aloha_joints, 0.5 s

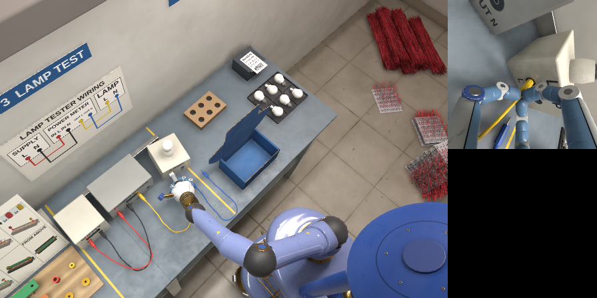R joints -86 60 -52 100 -39 11 152, 577 338 40, 81 -10 -57, 31 -76 57, 4, tips 0 -11 132, 8 5 131, -9 4 132. Torso joints 457. Base. Camera 68 539 1437, 33 -29 -90, -54 -84 7
[-1.500, 1.049, -0.916, 1.745, -0.672, 0.199, 2.658, 0.03, 0.000, -0.011, 0.132, 0.008, 0.005, 0.131, -0.009, 0.004, 0.132, 0.457, 0.000, 0.000, 0.000]

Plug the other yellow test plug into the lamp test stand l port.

[-1.486, 1.049, -0.910, 1.732, -0.670, 0.201, 2.648, 0.00, 0.000, 0.000, 0.123, -0.006, -0.004, 0.120, 0.007, -0.004, 0.118, 0.457, 0.000, 0.000, 0.000]
